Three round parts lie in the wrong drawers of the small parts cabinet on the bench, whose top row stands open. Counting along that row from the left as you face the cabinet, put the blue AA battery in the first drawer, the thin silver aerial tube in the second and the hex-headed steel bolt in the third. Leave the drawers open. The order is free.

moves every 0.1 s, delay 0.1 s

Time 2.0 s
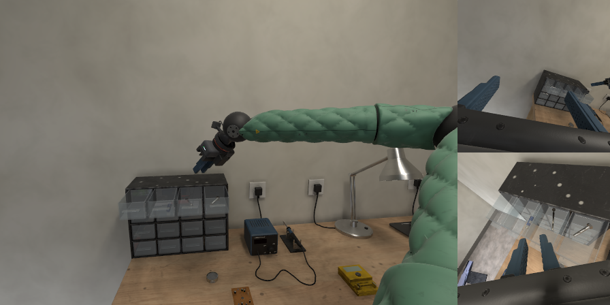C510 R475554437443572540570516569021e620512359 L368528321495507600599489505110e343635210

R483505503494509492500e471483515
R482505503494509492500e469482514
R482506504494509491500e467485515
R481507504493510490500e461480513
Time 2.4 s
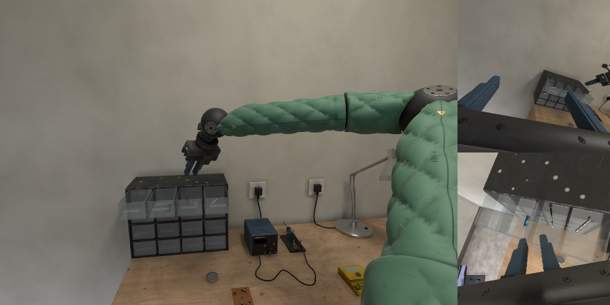C510 R468557439459582539580513558021e606504366 L367528320495507600599489505110e343635210

R480507505493511490500
R478507504493511489500
R477507504492511489500
R477507504492512489500
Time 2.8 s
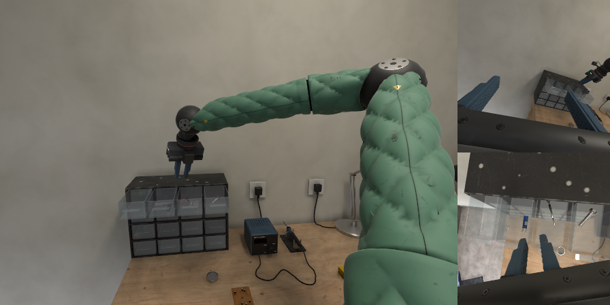C511 R459560441479591535590504543021e585490369 L367528321495507600599489505110e343635210

R478507504492512489500
R478506504492512488500
R479506503492511489500e451502515
R479506502493510490500e460514521
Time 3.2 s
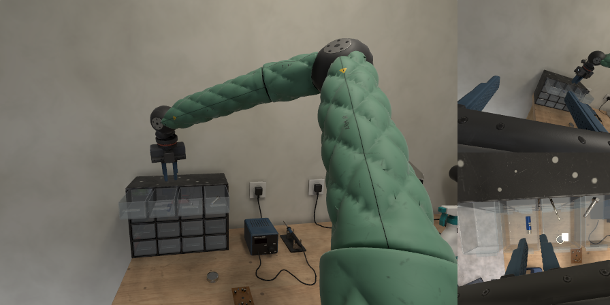C511 R450564444500597525596493527021e559480372 L368528321495507600599489505110e343635210

R483505502494509491500e468519521
R488503501496507494500e478516516
R493501499497504497500e489513512
R497499498499502498500e497509508
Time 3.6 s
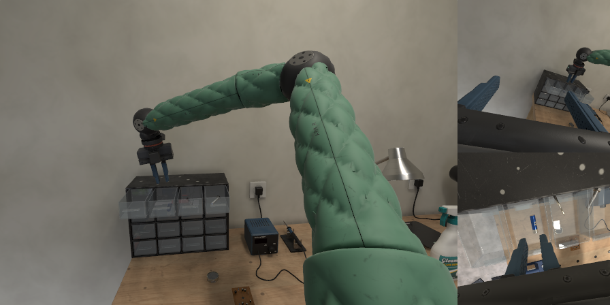C511 R443566445514598515597484516021e544484378 L368528320495507600599489505110e344634210

Re500507506
hold
hold
hold
hold
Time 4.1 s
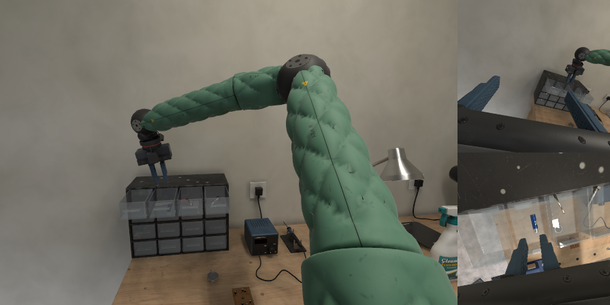C511 R442566445515598515597483515021e542486380 L368528320495507600599489505110e344635210

R501498498
R502498497
hold
hold
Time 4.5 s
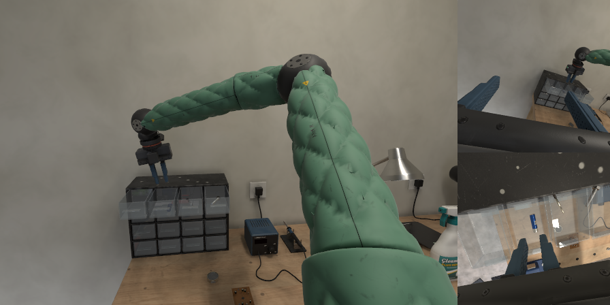C511 R443566445515598515597483515021e543486379 L368528320495507600599489505110e344635210

hold
R500505500499500500500
R501513501497501500500
R503525504495502500500
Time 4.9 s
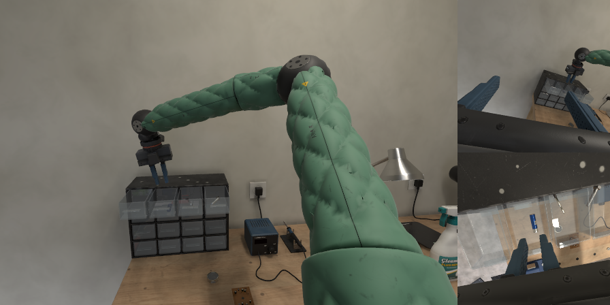C511 R443568446515598513597483515021e543486380 L368528320495507600599489505110e344635210

R505535506494502499500
R505540505494501499500
R505537503496501499500
R505529501498501500500
